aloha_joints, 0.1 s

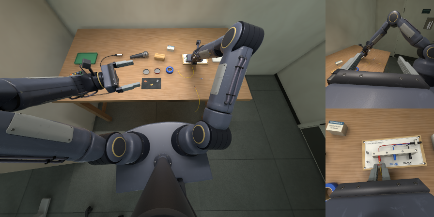R joints 7 52 -9 83 135 -9 33, 661 -312 838, 55 -6 -83, -11 -99 0, 11. L joints -2 8 -18 131 74 76 37, 351 78 1129, 21 -98 -7, -98 -21 -2, 110. Torso joints 522. Camera 28 -7 1510, 36 -4 -93, -12 -99 0
[-0.030, 0.142, -0.308, 2.287, 1.288, 1.326, 0.647, 1.00, 0.118, 0.915, -0.164, 1.447, 2.357, -0.164, 0.568, 0.10, 0.522]

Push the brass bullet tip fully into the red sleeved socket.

[-0.030, 0.142, -0.309, 2.287, 1.288, 1.326, 0.647, 1.00, 0.119, 0.915, -0.163, 1.446, 2.357, -0.164, 0.568, 0.00, 0.522]
